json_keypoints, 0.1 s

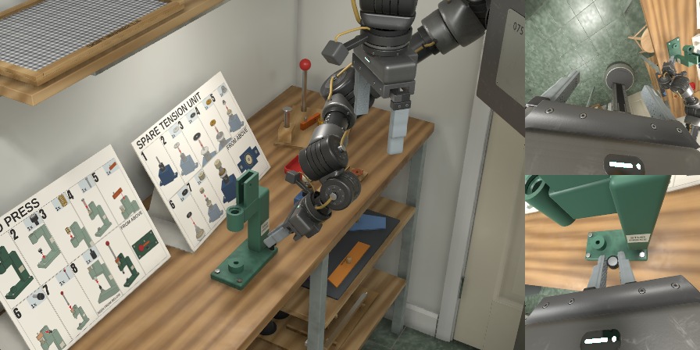R 591 -185 90, 62 -33 -71, -56 -82 -12, 20. L 576 263 617, 0 0 -100, 0 -100 0, 110. Camera 1035 1192 1189, -25 -80 -54, -96 29 0
{"right": {"points": [516.2, -145.5, 174.8, 602.4, -168.3, 91.9, 579.5, -201.4, 87.2]}, "left": {"points": [576.1, 262.6, 737.4, 576.1, 197.6, 617.4, 576.1, 327.6, 617.4]}}

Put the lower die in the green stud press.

{"right": {"points": [560.7, -122.5, 157.3, 637.1, -171.8, 78.3, 623.7, -186.8, 77.3]}, "left": {"points": [576.4, 262.1, 737.7, 576.5, 197.1, 617.7, 576.3, 327.1, 617.7]}}
